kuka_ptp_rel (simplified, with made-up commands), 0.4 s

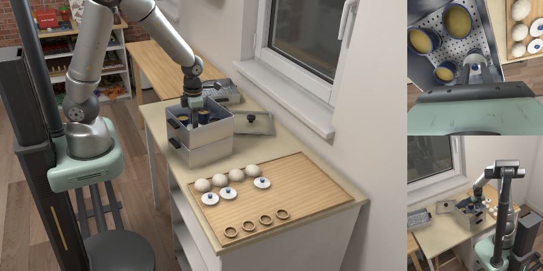R joints 23 16 20 129 -9 37 12, 417 -31 172, 0 0 -100, -13 -99 0, 25. Torso joints 494. Base. Camera 52 -1066 837, 30 78 -55, 93 -37 -1

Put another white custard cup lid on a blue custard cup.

PTP_REL {A1 0.64, A2 -0.90, A3 0.32, A4 -0.27, A5 0.89, A6 1.10, A7 -1.08}
GRIP(31.7)
